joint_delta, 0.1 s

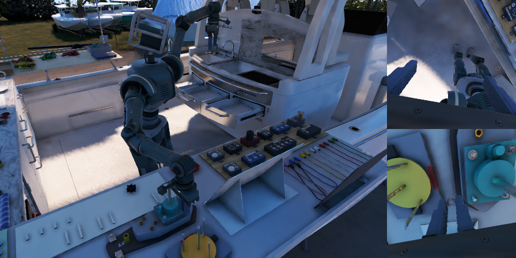R joints 60 65 -46 47 -110 94 100, 451 -636 127, -1 1 -100, -84 54 1, 15. L joints -1 141 37 93 -32 109 -148, 313 276 535, 0 0 -100, 0 -100 0, 110. Torso joints 508. Base. Camera 689 -1257 865, -27 82 -51, 95 31 0

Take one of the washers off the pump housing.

R474540506484519479430495 B500500500
